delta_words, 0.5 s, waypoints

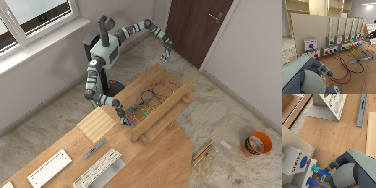R -22 1742 645, 80 58 -13, -58 70 -42, 1, tips 13 30 105, 13 50 106, 6 38 53, -8 36 47. L 294 1692 1317, -67 62 -41, -52 0 85, 15, tips 13 -20 104, 13 -59 105, 6 -37 62, -8 -34 55. Base. Camera 1892, 4 88 48, 100 -5 0

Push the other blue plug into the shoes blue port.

R right 7 down 10 near 21 tipaway 1 cw 2 close 1t501511497i502489496m500500500r500500500 L right 0 tipaway 0 close 1t500500500i500500500m500500500r500500500 B500500500
